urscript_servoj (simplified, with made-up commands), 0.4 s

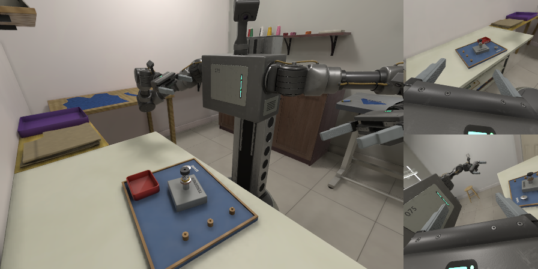R joints 47 41 -19 138 -51 27 -72, 339 -79 241, -21 98 -7, 94 18 -28, 110. L joints 89 126 -84 124 -24 38 -121, 334 507 196, 76 -57 -30, -65 -68 -34, 110. Torso joints 577. Camera 816 581 388, -60 -68 -42, -74 67 -3
right: servoj([0.8228, 0.7192, -0.3372, 2.4119, -0.8876, 0.4682, -1.2551])
right: rq_move(0)
left: servoj([1.5546, 2.1993, -1.4735, 2.1646, -0.4115, 0.6653, -2.1052])
left: rq_move(0)
set_torso([0.577])

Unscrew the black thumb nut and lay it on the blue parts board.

right: servoj([0.8285, 0.7186, -0.3358, 2.4109, -0.8870, 0.4700, -1.2496])
left: servoj([1.6226, 1.9601, -1.5437, 2.0803, -0.5114, 0.6655, -2.2005])
set_torso([0.575])
